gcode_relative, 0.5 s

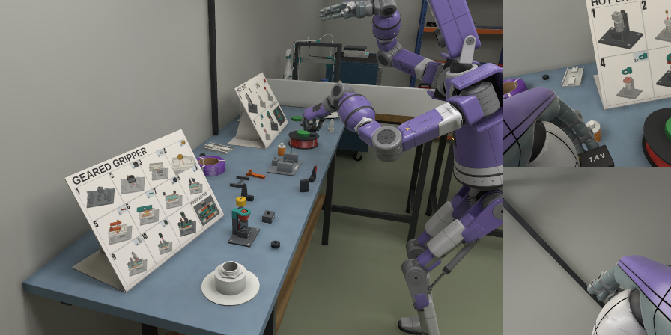R 530 -202 577, 75 61 -25, 64 -77 1, 96, tips 15 -12 123, 21 106 124, 4 106 125, -13 107 122. L 574 -61 139, 0 -42 -91, -100 -1 0, 19, tips 15 -28 125, 24 -62 125, 6 -62 126, -10 -43 55. Base. Camera 547 1594 657, 15 -91 -39, -99 -17 0

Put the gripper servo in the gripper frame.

T2 G91 G1 X0.0 Y0.0 Z0.0 A0.0 B0.0 C0.0 S4.8
M100 (base) 41.5 81.8 -3.8
